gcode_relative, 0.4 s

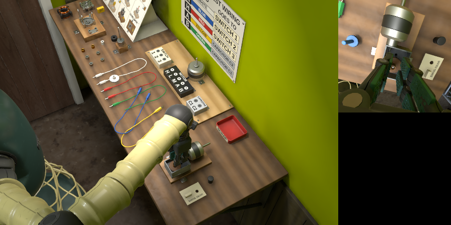R 683 -284 93, -1 0 -100, 18 -98 0, 19. Camera 473 -914 1246, 17 57 -80, 95 -31 -2

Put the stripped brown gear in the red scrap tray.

G91 G1 X0.0 Y-1.7 Z-4.3
